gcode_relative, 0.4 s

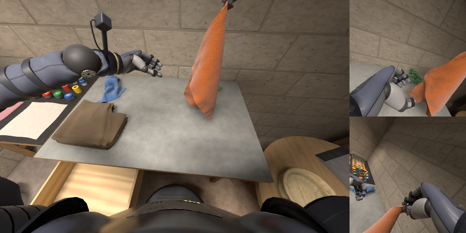R 551 -142 1311, 39 37 -84, 63 55 54, 0, tips 15 42 124, 23 51 126, 4 48 126, -12 47 122, -28 50 110. L 522 61 1127, 7 -84 -54, -100 -8 0, 40, tips 15 -19 125, 21 -74 125, 4 -75 125, -13 -74 122, -28 -77 109. Base. Head 0 53. Camera 125 0 1364, 61 0 -80, 0 -100 0

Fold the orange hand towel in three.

T1 G91 G1 X-3.5 Y2.6 Z-0.6 A-0.4 B-0.7 C15.3 S0.3
T2 G91 G1 X0.0 Y0.0 Z0.0 A0.0 B0.0 C0.0 S39.9
